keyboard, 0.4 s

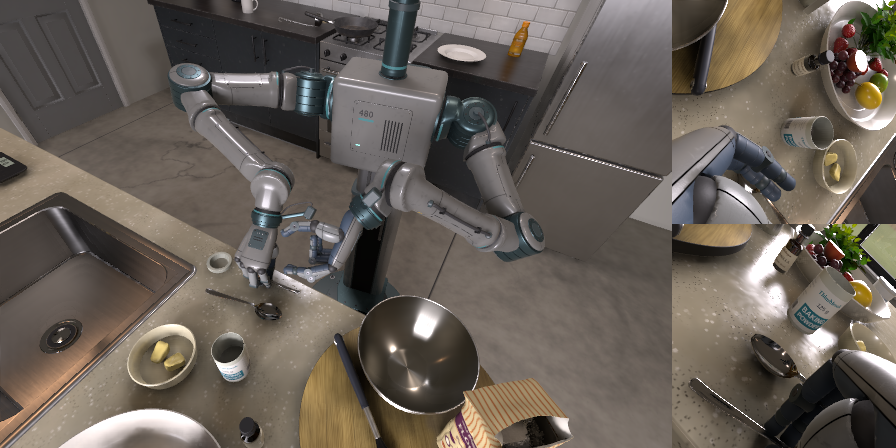R -130 634 439, 0 100 0, -31 0 -95, 5, tips 16 37 120, 23 57 122, 6 57 122, -8 31 74, -18 31 65. L -60 455 376, -99 16 6, -10 -81 58, 51, tips 15 -14 122, 24 -79 123, 7 -80 123, -8 -32 78, -18 -32 70. Camera 647, 3 71 70, 100 -4 0

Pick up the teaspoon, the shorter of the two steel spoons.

R> a1 f1 x5 thumb 1 9 -4 index -1 -6 -2 middle -1 -5 -2 ring -1 -1 -5 little 1 0 -6 L> x17 thumb 0 -4 0 index 0 6 0 middle 0 8 0
